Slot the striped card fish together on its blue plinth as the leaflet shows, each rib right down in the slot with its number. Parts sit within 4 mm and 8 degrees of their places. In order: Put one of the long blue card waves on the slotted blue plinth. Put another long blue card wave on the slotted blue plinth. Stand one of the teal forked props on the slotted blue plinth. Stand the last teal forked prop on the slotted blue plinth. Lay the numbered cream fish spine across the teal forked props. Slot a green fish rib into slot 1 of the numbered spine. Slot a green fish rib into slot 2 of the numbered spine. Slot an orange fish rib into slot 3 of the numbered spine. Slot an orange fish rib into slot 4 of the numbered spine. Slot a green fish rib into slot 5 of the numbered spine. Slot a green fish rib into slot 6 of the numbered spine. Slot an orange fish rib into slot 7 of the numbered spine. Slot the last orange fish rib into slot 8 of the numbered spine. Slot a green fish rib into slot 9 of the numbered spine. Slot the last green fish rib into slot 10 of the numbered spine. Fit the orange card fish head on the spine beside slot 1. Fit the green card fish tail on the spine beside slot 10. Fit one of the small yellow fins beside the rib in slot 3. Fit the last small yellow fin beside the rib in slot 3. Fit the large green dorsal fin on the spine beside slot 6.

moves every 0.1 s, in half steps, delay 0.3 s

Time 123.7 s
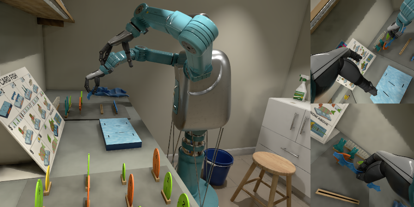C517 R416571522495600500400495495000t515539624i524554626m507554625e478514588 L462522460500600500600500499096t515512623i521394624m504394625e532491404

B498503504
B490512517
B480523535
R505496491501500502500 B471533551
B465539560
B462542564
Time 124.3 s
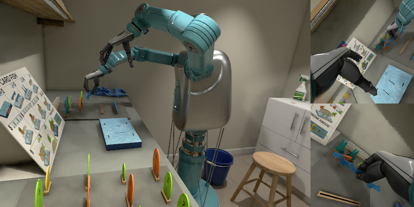C517 R418571515495600499401495491000t515539624i524554626m507554625e479514579 L466522454501600500600499502096t515512623i521394624m504394625e542490397

B464540561
B470534553
B478525539
B488513521
hold
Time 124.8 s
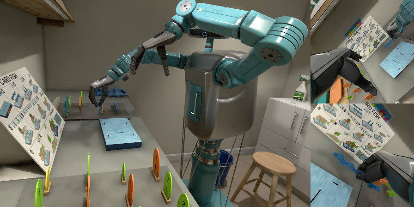C517 R446571458494600499405494469000t515539624i524554626m507554625e491514535 L507522410500600501597500524096t515512623i521394624m504394625e593491373

hold
R497502502t501504499
hold
hold
hold
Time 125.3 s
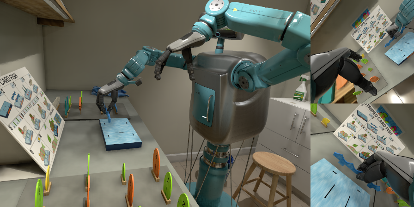C517 R454571447494600498407494465000t515539624i524554626m507554625e493514529 L517522402500600500596500529096t515512623i521394624m504394625e601491370

hold
R500510500
R501524502
R501540504500502500500
R501548504
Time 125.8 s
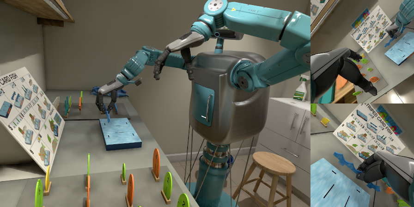C517 R454571447494600498407494464000t515539624i524554626m507554625e493514529 L518522402500600500596500530096t515512623i521394624m504394625e601491370

R500548503
R500540500
R500528500
R500516500
R500508500
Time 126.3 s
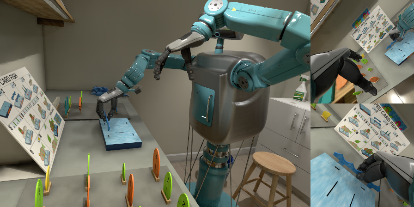C517 R454582448494600498406494465000t515539624i524554626m507554625e493520528 L518522402500600500596500530096t515512623i521394624m504394625e601491370

hold
R500500500
hold
hold
hold
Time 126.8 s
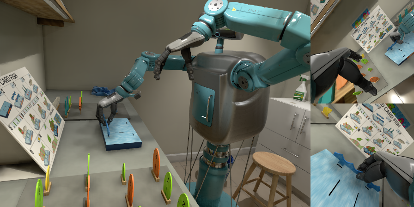C517 R454585448494600498406494465000t515539624i524554626m507554625e493521528 L518522402500600500596500530096t515512623i521394624m504394625e601491370

hold
R498500501
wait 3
R501500502
R504502502500500503500
R504506502
R505510503498500504500
R504514502500500503500
R501514502
R500512500
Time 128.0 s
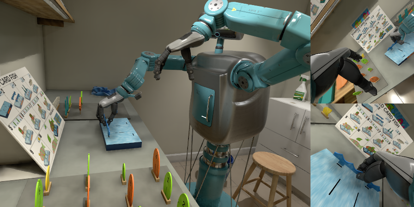C517 R455585448493600498407493465000t515539624i524554626m507554625e493521529 L518522402500600500596500530096t515512623i521394624m504394625e601491370

R500508500
hold
hold
hold
R500504500
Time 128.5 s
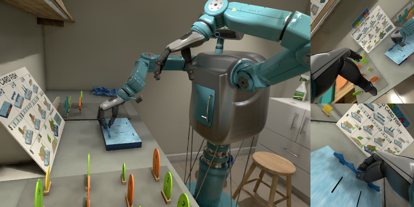C517 R455588448492600498407491465000t516539624i524554626m507554625e493523529 L518522402500600500596500530096t515512623i521394624m504394625e601491370

R500508500502500499500
R500510500
R500508500
hold
hold
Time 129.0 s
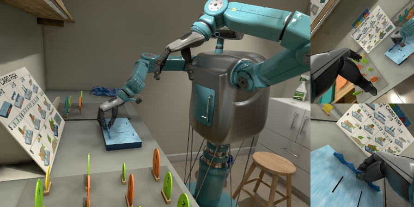C517 R455590448492600498407492465000t516539624i524554626m507554625e493524528 L518522402500600500596500530096t515512623i521394624m504394625e601491370

Rt500502500i500499500m500499500
Rt500499500i500499500m500499500
Ri500501500m500501500
Rt500498500i500502500m500502500
Rt500497500i500503500m500503500
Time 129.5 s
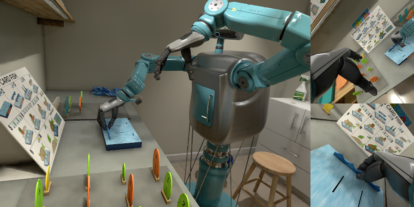C517 R455590448492600498407492465000t516539624i524554626m507554626e493524528 L518522402500600500596500530096t515512623i521394624m504394625e601491370

Rt500496500i500503499m500503499
Rt500493501i500503500m500503500
Rt500493501
Rt500493501
Rt500494501m500501500
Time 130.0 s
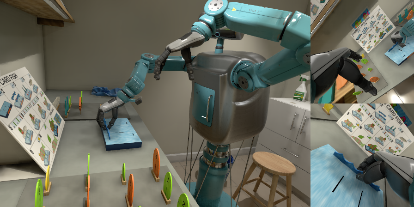C517 R455590448492600498407492465006t516537624i524558625m507558625e493524528 L518522402500600500596500530096t515512623i521394624m504394625e601491370

R502500499t500494501
R503498500
R503496500
R500494500
R500494500t500501500i500502500m500501500
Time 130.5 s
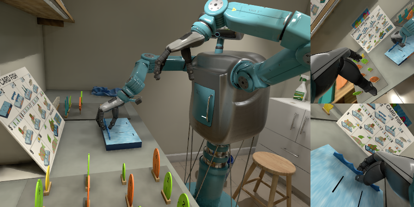C517 R455590448492600498407492465013t516531624i524559626m507560625e493524528 L518522402500600500596500530096t515512623i521394624m504394625e601491370

R500496500t500504500
Ri500501500
hold
hold
R500492500t499498500i500502500m499502500
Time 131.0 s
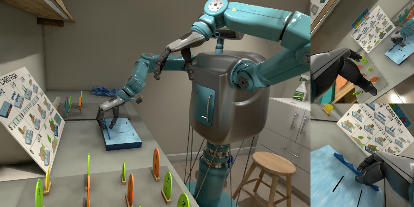C517 R456589448492600498407492465014t516532625i524561626m507560625e493523528 L518522402500600500596500530096t515512623i521394624m504394625e601491370

R500480500t499495500i500505500m499505500
R501458502
R504442505m500503500
R501436520
R498442540
R495462568500502500500
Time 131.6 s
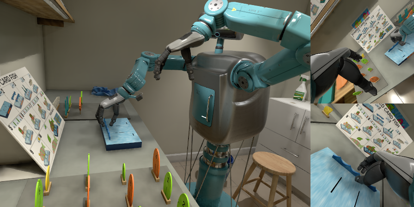C517 R456583449492600498407492465022t515529625i524565626m506565625e493519530 L518522402500600500596500530096t515512623i521394624m504394625e601491370

R492482590
R490494603500502497500
R488500607500504497500
R489502608
R491500607502502499500
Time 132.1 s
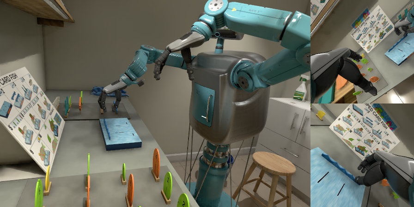C517 R455572464492600498406491466023t515528625i524565626m506566625e489512549 L518522402500600500596500530096t515512623i521394624m504394625e601491370

R491500607500502497500
R491500607
R489502608502504499500
R488502607502504499500
R489504606
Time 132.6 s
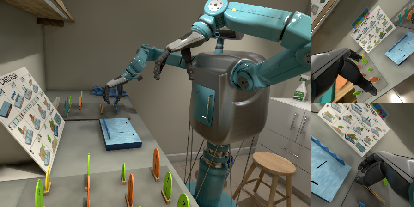C517 R453572493493600498405493468023t515528625i524565626m506566625e492511576 L518522402500600501596500530096t515512623i521394624m504394625e601491370

R491508604502502499500e546504586
R492520599e544508572
R490532587499504498500
R493542565
R494548541
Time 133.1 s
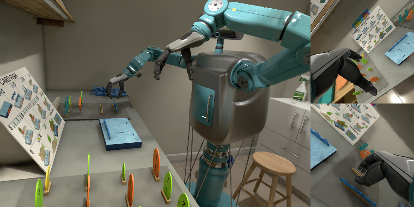C517 R450574521493600498405493470023t515528625i524565626m506566625e503513598 L518522402500600500596500530096t515512623i521394624m504394625e601491370

R496540518
R498528504
hold
R499504498
hold
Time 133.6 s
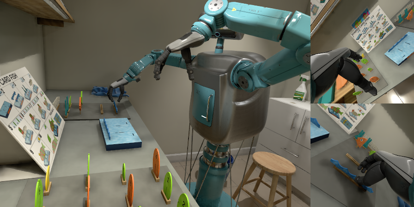C517 R449584533494600498404494472023t515528625i524565626m506566625e507518604 L518522402500600500596500530096t515512623i521394624m504394625e601490370

R500500500
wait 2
R500506500t500507500i500493500m500495500
R500514500502500499500
R499524498t500507500i500493500m500495500
R499528498t500506500i500493500m500495500
R498524501t500506500i500493500m500495500
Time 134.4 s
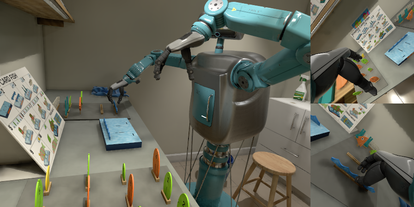C517 R449586533494600498404494472016t515531625i524562626m506563626e507519604 L518522402500600500596500530096t515512623i521394624m504394625e601490370

R498516501t500506500i500493499m500494500
Rt500502500m500494500
R500504500t500502499i499497499m500495500
Rt501508498i498496499m500499499
Rm500501499
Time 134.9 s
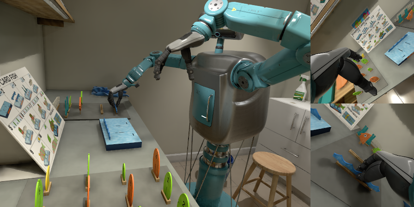C517 R448591533495600499404494472001t515538626i525553626m506555626e506521603 L518522402500600500596500530096t515512623i521394624m504394625e601490370

hold
Ri499495498m500499499
Rt501506498
hold
hold
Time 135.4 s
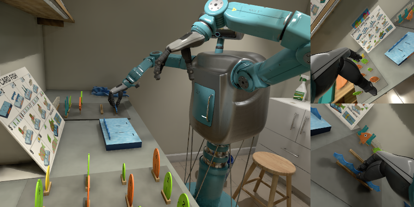C517 R449591533495600499404494472000t515539625i524553626m506555625e506521603 L518522402500600500596500530096t515512623i521394624m504394625e601490370

R500500500
R500498500
R503492500
R503484500
R502470499
R502462496
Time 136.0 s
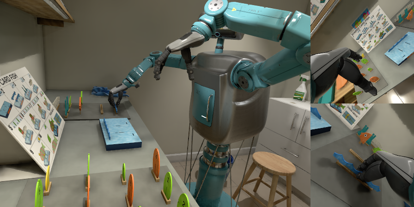C517 R449591533495600499404495472000t515539625i525553626m506554625e506521603 L518522402500600500596500530096t515512623i521394624m504394625e601490370

R508460478
R516466459
R525476434500498500500e470482460
R532486415e462484446
R538494406500498500500e457490430
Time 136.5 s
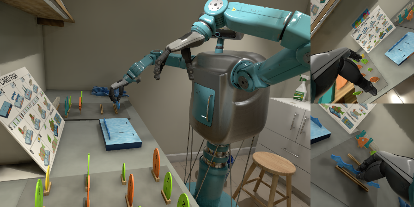C517 R451582529495600499404494472000t515539625i524552626m506555625e505518602 L518522402500600500596500530096t515512623i521394624m504394625e601490370

R541496401500496500500
R541498401
R540498402500498500500
R538496401500498500500
R538496401498496501500
